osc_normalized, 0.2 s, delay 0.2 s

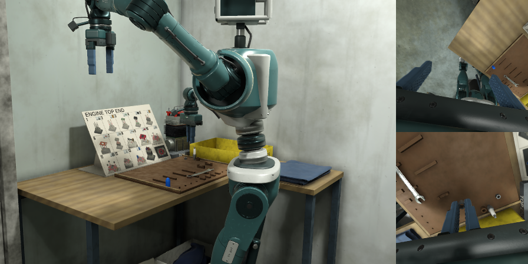R 294 -385 952, 0 0 -100, 79 -61 0, 12. L 430 231 1283, 0 0 -100, 0 -100 0, 110. Base. Camera -165 1453 1330, 22 -96 -18, -97 -23 2

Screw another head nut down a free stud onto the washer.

[0.112, -0.213, 0.192, 0.001, 0.000, 0.217, 1.00, 0.000, 0.000, 0.000, 0.000, 0.000, 0.000, -1.00, 0.000, 0.000, 0.000]
